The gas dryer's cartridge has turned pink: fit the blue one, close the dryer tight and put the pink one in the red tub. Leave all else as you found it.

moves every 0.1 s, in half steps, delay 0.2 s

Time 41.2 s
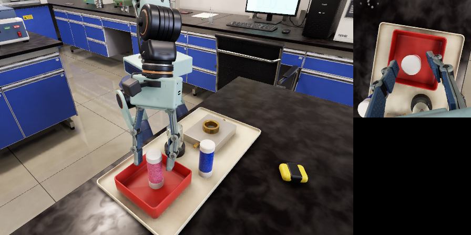C534 R487585342492594467403500525068e468489443

R537440521499494502500
R571464535497488501500
R590490543497484501500
R590506545497484501500
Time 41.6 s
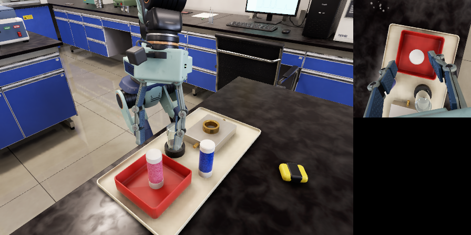C534 R493572345493594466402500521070e470484447

R589510544497484501500
R578510539497486501500
R557508527497490501500
R535506517500494500500
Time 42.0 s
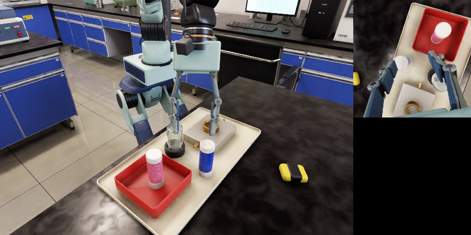C534 R512573355497593463400500509070e476479453

R514502507
R503500502500498500500
hold
hold
